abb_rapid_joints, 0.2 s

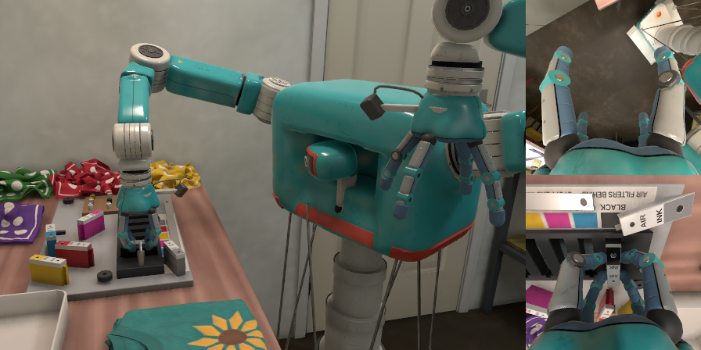R joints 99 59 -102 106 -79 65 -139, 452 -218 65, -1 1 -100, 93 36 0, 28, tips 0 -20 123, 21 0 123, 0 21 123, -20 0 123. L joints 100 94 -61 124 -57 104 -32, 317 333 301, 1 1 -100, 0 -100 -1, 126, tips 0 73 123, 73 0 123, 0 -73 123, -73 0 123. Torso joints 380. Base. Camera 817 598 488, -62 -73 -30, -77 64 3
T_ROB_R: MoveAbsJ [99.1,58.6,-102.2,106.4,-79.0,65.0,-138.7], vmax, fine, tool0;
T_ROB_R: g_MoveTo 27.8;
T_ROB_R: Set_thumb [0.0,-20.5,122.7];
T_ROB_R: Set_index [20.7,0.0,123.0];
T_ROB_R: Set_middle [0.0,20.7,123.0];
T_ROB_R: Set_ring [-20.5,0.0,122.8];
T_ROB_L: MoveAbsJ [100.2,94.5,-61.4,124.4,-56.9,103.6,-32.3], vmax, fine, tool0;
T_ROB_L: g_MoveTo 126.1;
T_ROB_L: Set_thumb [0.0,72.7,123.1];
T_ROB_L: Set_index [72.8,0.0,123.1];
T_ROB_L: Set_middle [0.0,-72.8,123.1];
T_ROB_L: Set_ring [-72.8,0.0,123.1];
Set_torso [380.2];
Set_base [0.0,0.0,0.0];

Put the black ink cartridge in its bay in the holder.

T_ROB_R: MoveAbsJ [99.1,58.6,-102.3,106.4,-79.0,65.0,-138.7], vmax, fine, tool0;
T_ROB_R: g_MoveTo 31.3;
T_ROB_R: Set_thumb [0.0,-22.5,122.6];
T_ROB_R: Set_index [22.0,0.0,122.5];
T_ROB_R: Set_middle [0.0,22.6,122.8];
T_ROB_R: Set_ring [-22.4,0.0,122.2];
Set_base [-0.3,0.0,0.0];
